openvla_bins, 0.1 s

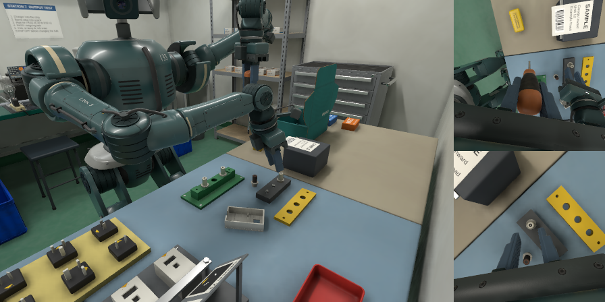R 138 37 697, 32 80 51, 34 41 -85, 30. L 70 -201 753, 1 90 43, 49 37 -79, 29. Base. Camera 413, -1 -90 -43

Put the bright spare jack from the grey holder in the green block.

130 128 128 128 128 128 71 128 128 128 128 128 128 0 128 128 128
